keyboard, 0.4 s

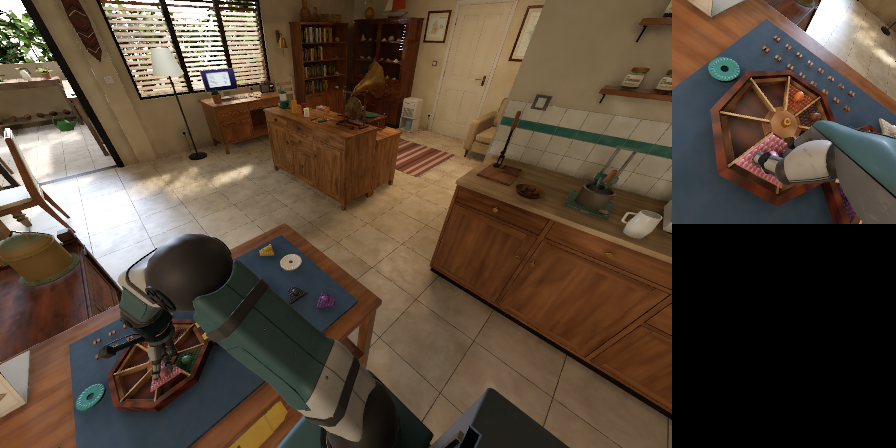R -445 719 289, 26 85 -47, -49 53 69, 0, tips 51 43 119, 21 49 121, 5 40 64. Base. Camera 1650, 0 61 79, 100 0 0

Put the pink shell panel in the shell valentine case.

> d3 f16 s4
